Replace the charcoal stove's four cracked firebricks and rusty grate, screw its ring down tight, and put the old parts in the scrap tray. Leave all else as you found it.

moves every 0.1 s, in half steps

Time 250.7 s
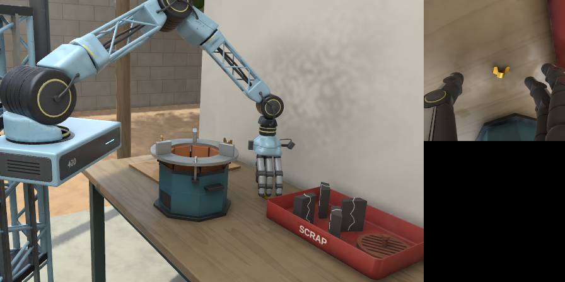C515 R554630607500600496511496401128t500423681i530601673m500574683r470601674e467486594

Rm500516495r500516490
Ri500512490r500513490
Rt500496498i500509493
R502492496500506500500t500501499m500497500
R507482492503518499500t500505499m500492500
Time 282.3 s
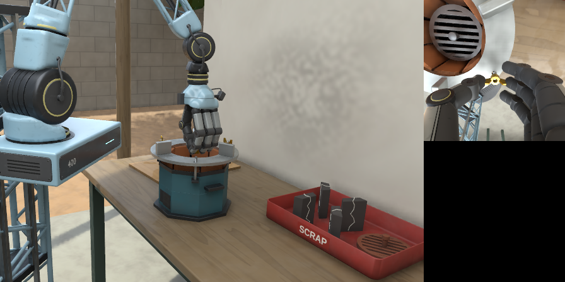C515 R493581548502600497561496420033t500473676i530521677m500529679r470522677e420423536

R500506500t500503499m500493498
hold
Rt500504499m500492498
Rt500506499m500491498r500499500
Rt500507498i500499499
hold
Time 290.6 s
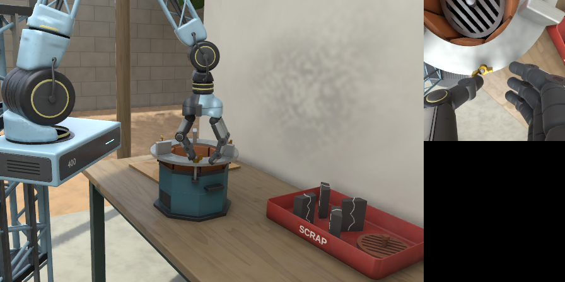C515 R497586543504600500599496484043t500468675i530533678m500534678r470533678e427424532

R486504531499484502500t500504501i500496501m500495500r500496501
R490506515500480500500t500508500i500492500m500491500r500492500
R491504504502478501500t500499500i500490500m500489500r500490500
R490502501502478501500t500501500i500497500m500498500r500499500
R491500500500486500500t500505499i500498499m500499499r500498499
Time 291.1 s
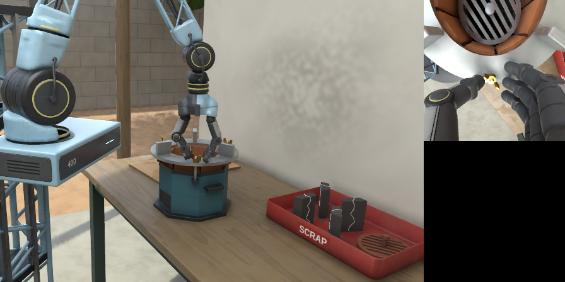C515 R494587548503600500600497501031t500470676i530525678m500524678r470525678e426424532

R491500500t500511498i500498499m500499499r500497499
R494500499t500501500i500498500m500498500r500498500
Rt500501500i500496500m500496500r500496500
Rt500502501r500496501
Rt500501500i500501500m500501500r500500501
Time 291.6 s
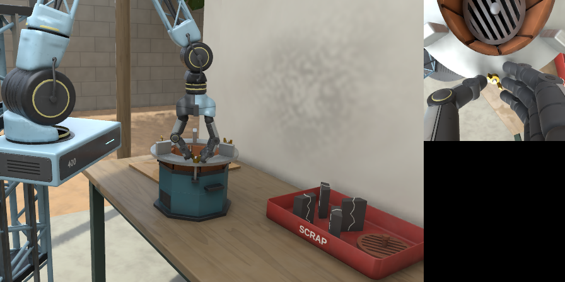C515 R493587547504600500600496503023t500475675i530522678m500522678r470522678e426424531

Rt500505499i500498500m500499500r500498500
R500500500500504500500t500501500i500499500
R500500500500522500500t500502500i500499500m500499500r500497499
R500498500500546500500t500509497i500496499m500496499r500494498
R500498500500568500500t500500501i500499500m500498500r500499500
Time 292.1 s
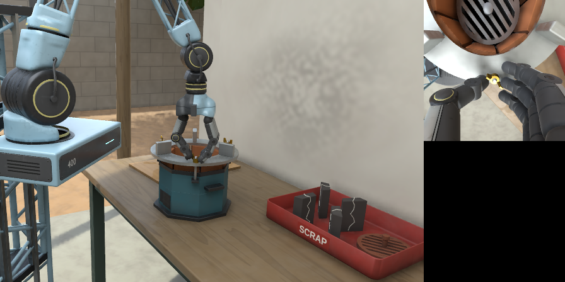C515 R493587547504600500600496492020t500478675i530521678m500521678r470520678e425424532

R500500500500582500500t500504499i500498500r500499500
R500500500500588500500t500507497i500497499m500497499r500497499
R500500500500590500500t500508497m500496499
R500500500498592499500t500507498e492508536
R502500501498594499500t500503499i500500501m500497499r500500501
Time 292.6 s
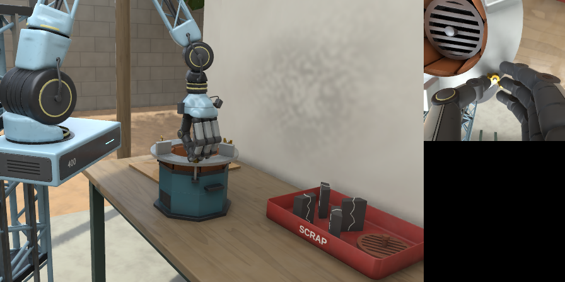C515 R493587547502600497560497420015t500482674i530517676m500520678r470515676e424425539

R502500501500596500500t500499501i500502501m500499500r500502501
R501500498500600500500
R501500498500602500500
R501500498498602499500e490514547
R499500497498606499500m500499500r500501501
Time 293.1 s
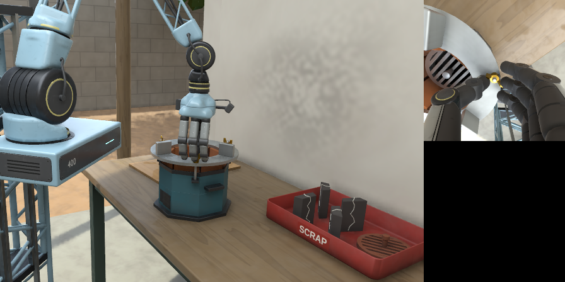C515 R493587548499600497475497403018t500480676i530519677m500521678r470517677e422428549

R501502498498594499500t500500499i500501501
R501502498500572500500i500501500
R501502498500544500500t500501500r500501500
Rt500503499r500500499
R506500494498506499500t500506499i500498500m500492498r500498499
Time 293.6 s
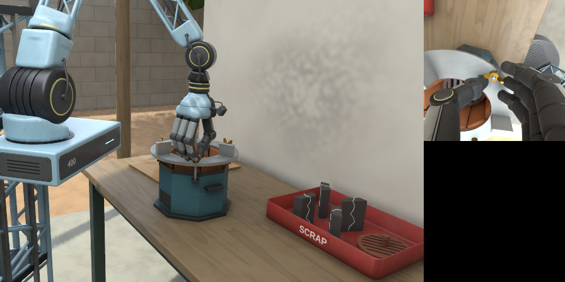C515 R492587548497600498429496430025t500477676i530519678m500526680r470518678e420430556

Rt500509497i500497499m500491497r500497499
Rt500511497i500496499m500490497r500496499
Rt500510497
R507502492500490500500t500508498i500499500m500491498r500499500
R507502492500472500500t500504499i500503501m500493498r500503501
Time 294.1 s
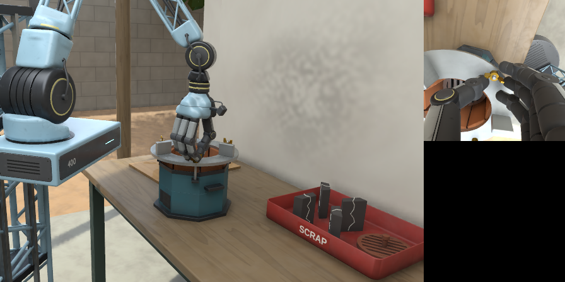C515 R492587548497600497430496428024t500479676i530516677m500526680r470514677e420430556

R507490492500466500500t500499500i500505501m500495498r500507501
R506476494500476500500t500497500i500505501r500507501
R504464497500484500500
R501458503500484500500m500495499r500502500
R494464515500464500500t500498500i500503500m500501500r500503500
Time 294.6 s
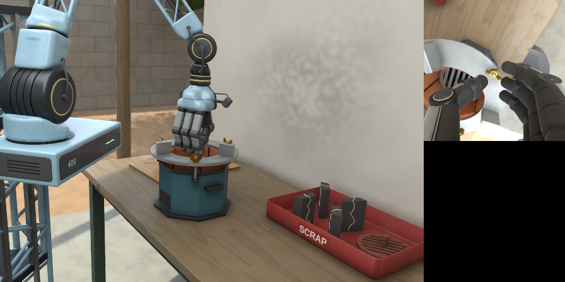C515 R493580548498600497447496415022t500476676i530521678m500521678r470521678e416426548

R489478524500438500500
R487490532500416500500
R484494537500404500500e492492473
R483496541500398500500
R481496540500398500500
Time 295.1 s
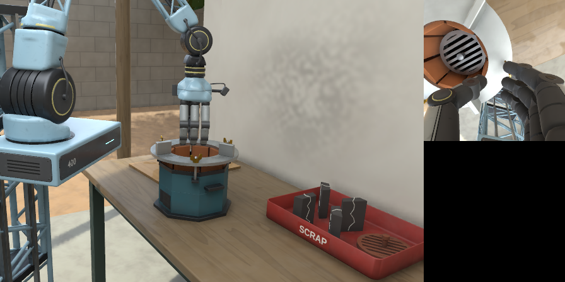C515 R490577556501600496519496402025t500475676i530523678m500523678r470524678e413423539

R482498538502398501500
R482498538502398501500
R480498537500398500500
R481498535500400500500
R479498534501404503500
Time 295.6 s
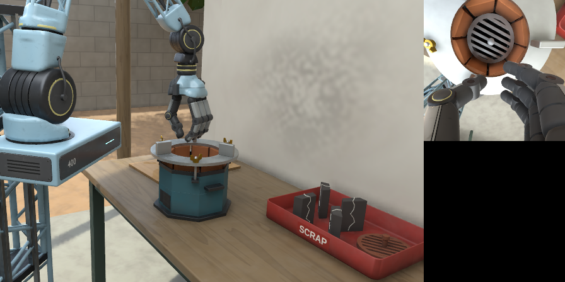C515 R485576566504600498590496457025t500475676i530523678m500523678r470524678e413422533

R479498534501406503500
R480498532502406501500e496498495
R478498531502406501500
R478500531500408500500
R481500531500408500500
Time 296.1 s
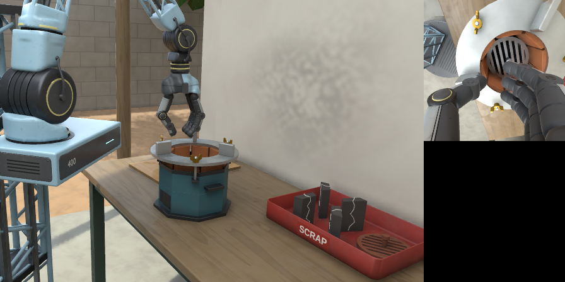C515 R479576575503600501591496541025t500475676i530523678m500523678r470524678e412421532

R479500530502410501500
R477500531501410503500
R477502531499408502500
R477502531500406500500
R475502530502406501500
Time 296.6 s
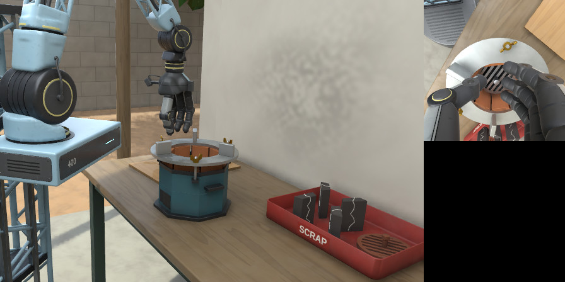C515 R473577583501600503530497595025t500475676i530523678m500523678r470524678e413421532

R475502530502406501500
R475504530500406500500e501504512
R473502529500406500500e500504513
R470502529501406503500e501502510
R474502527501410503500
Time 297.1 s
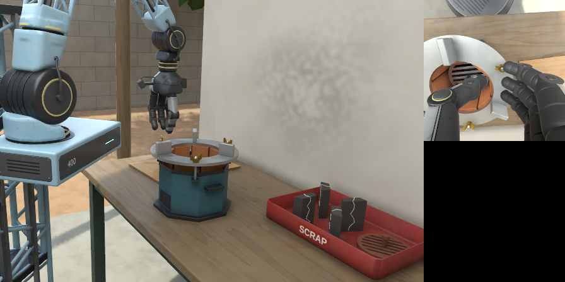C515 R466577591498600503447497585025t500475676i530523678m500523678r470524678e414422534

R481502522500428500500
R485502515500452500500
R492502507502478501500
hold
R500498500500500500500
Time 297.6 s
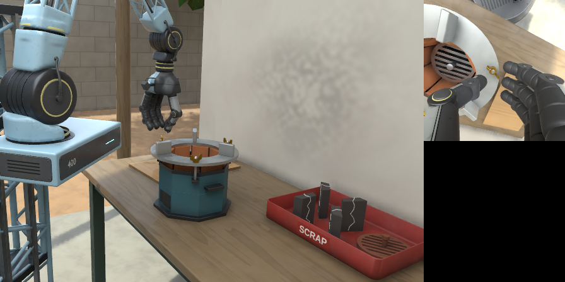C515 R463578595497600502419496559025t500475676i530523678m500523678r470524678e415422535

hold
hold
R501512498500480500500t500502500i500498500m500498500r500498500
R501522498500460500500t500503499i500499500m500499500
R501536498500458500500t500510497i500496499m500495499r500495499
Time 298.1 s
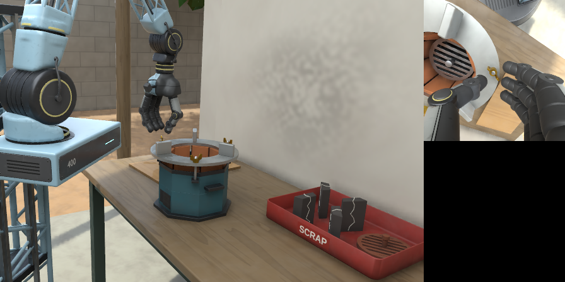C515 R463579594497600502414497551024t500475676i530523678m500522678r470523678e416423536

R501540498500472500500t500502500i500498500m500498500r500498500
R499534497500494500500t500502500i500499500
R500520500500518500500t500506498i500496499m500496499r500496499
R500508500501550498500t500499501i500499500m500499500r500499500
R500502500501578498500t500503499i500498499m500498499r500498499
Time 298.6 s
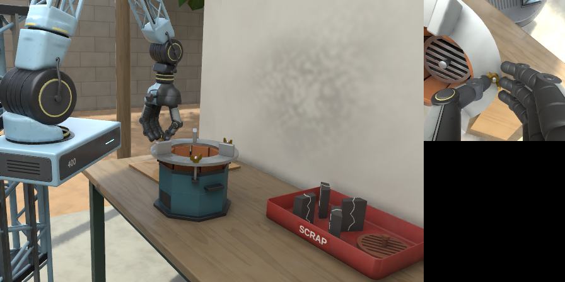C515 R463587594497600501414497551013t500482674i530519677m500518677r470519677e420425541

R498500499500590500500t500496502i500501501m500501501r500501501e482498508
R498500499500590500500m500501501
R500500500500590500500t500496502
R499500497500590500500
R498500499500588500500
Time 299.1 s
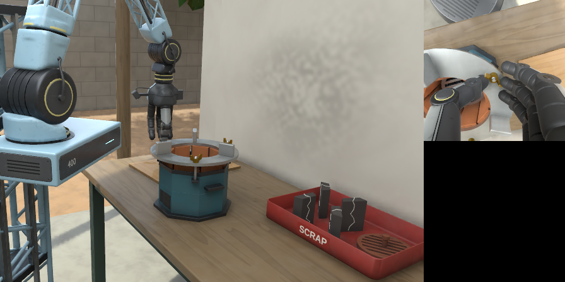C515 R463587594499600503478497598020t500477676i530520678m500521679r470520678e416425543

R500500500500576500500t500499500e480500512
R500502500500560500500m500498499
R498502499500536500500t500501500
Rt500503499m500494498
Rm500492498
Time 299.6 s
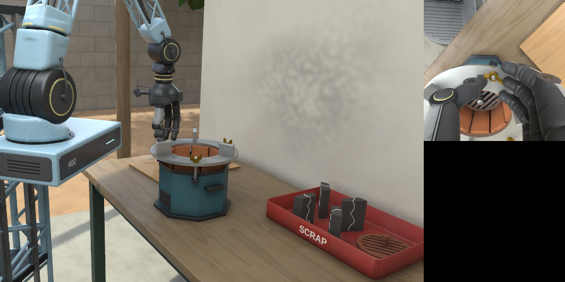C515 R464587594500600504522496597027t500475677i530520678m500526680r470520678e413425545

Rt500504499m500490497
R493500501500498500500t500502499i500502500m500491497r500502500
R493500501500484500500
R493500501500468500500m500490497
R494488499500470500500m500490496
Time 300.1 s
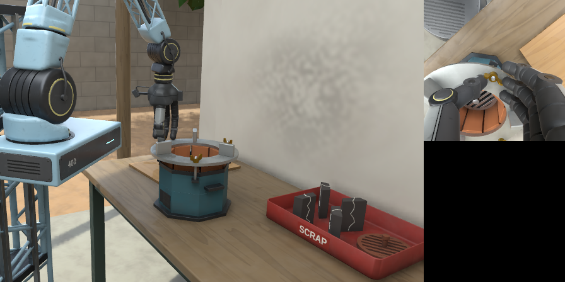C515 R464587594500600503508497600025t500476676i530522678m500524679r470521678e413425545

R496472500500480500500t500502499m500490496
R496442498500490500500
R496418498t500501499i500501500m500496499r500501500
R483414493t500495500i500504500m500508502r500505500
R466422488497498501500t500491501i500508500m500514503r500508500
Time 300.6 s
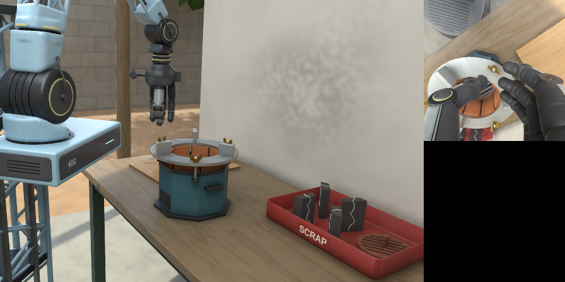C515 R461570593500600504502496600021t500475676i530524678m500519677r470524678e408420530

R444438481t500488501i500510500m500516502r500511500
R427450474497500501500t500488500i500512500m500515501r500511500
R420456470497500501500t500487500i500512500m500513500r500512500
R422458471496500500500t500487500i500512500m500513500r500512500
R435466476495500502500t500487500i500512500m500512500r500512500
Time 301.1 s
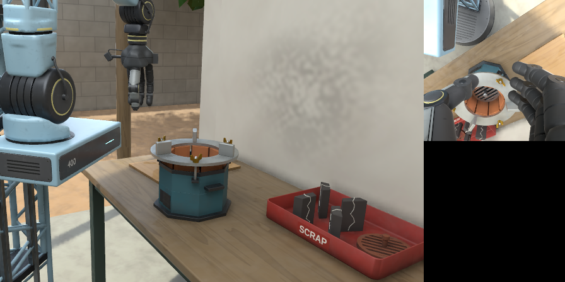C515 R442557586501600501502499600060t500458676i530541678m500541678r470541678e399418506

R452474483t500488500i500512500m500512500r500512500
R475486491t500488500i500512500m500512500r500512500
R490496497t500488500i500512500m500512500r500512500
Rt500487500i500511500m500512500r500511500
Rt500487500i500511500m500512500r500511500
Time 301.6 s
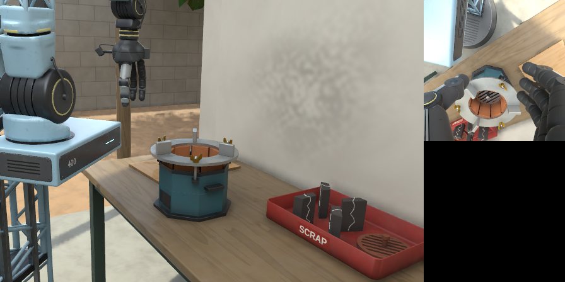C515 R437554585500600500501500600095t500440676i530558678m500559678r470558679e397418499

Rt500487500i500511500m500512500r500511500
Rt500487500i500512500m500511500r500512500
Rt500487499i500512499m500511499r500512499
Rt500489499i500512499m500511499r500512499
Rt500489500i500511500m500512500r500511500
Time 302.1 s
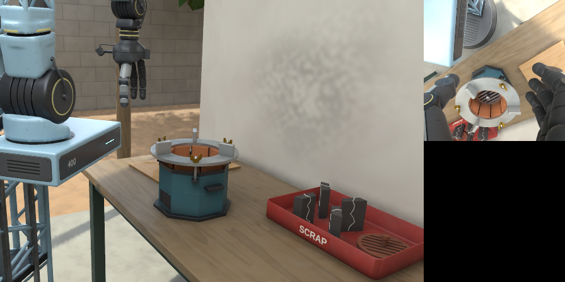C515 R437554585500600500501500600129t500423676i530576678m500576678r470576678e397418500

Rt500489500i500510500m500510500r500511500
Rt500488500i500511500m500507501r500511500
Rt500489500i500509500m500507501
Rm500506500r500505500
hold
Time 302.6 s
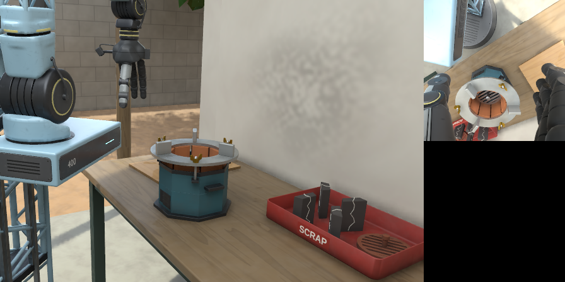C515 R437554585500600500501500600152t500407676i530591678m500589678r470590678e397418500

hold
hold
Rm500501500
hold
hold
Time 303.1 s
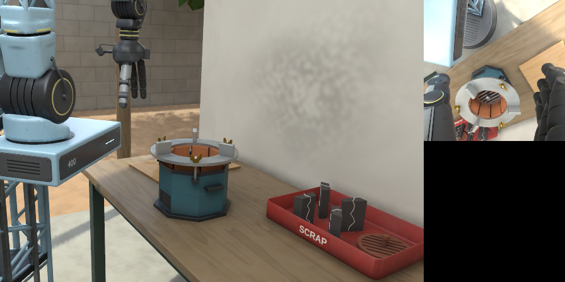C515 R437554585500600500501500600152t500407676i530591678m500591678r470591678e397418500

hold
hold
hold
hold
hold
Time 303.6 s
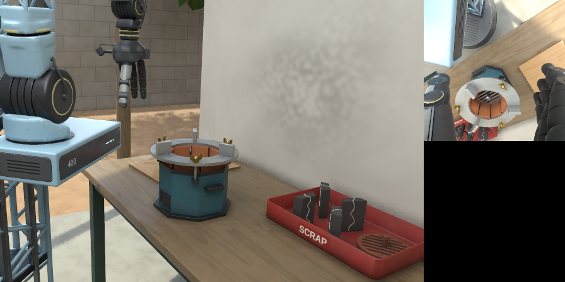C515 R437554585500600500501500600152t500407676i530591678m500591678r470591678e397418500

done
